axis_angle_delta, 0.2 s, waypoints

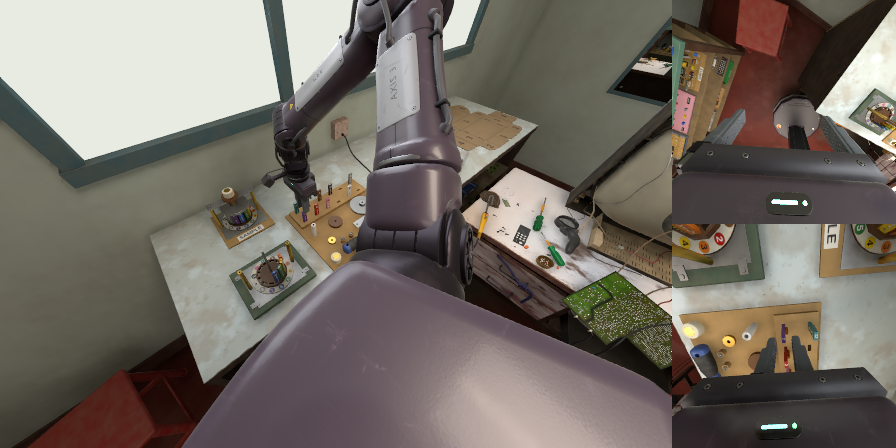R 407 -471 91, 0 1 -100, 91 -41 0, 22. L 494 179 336, 0 0 -100, 0 -100 0, 110. Base. Head -63 50. Camera 90 -70 612, 28 -57 -77, -89 -45 0

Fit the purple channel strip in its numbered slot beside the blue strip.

right position: 0.0 0.1 -0.8
left position: 0.0 0.0 0.0; rotation: -0.81 -0.58 0.04 0.1
base: 0.0 0.0 0.0
head: 0.1 0.0
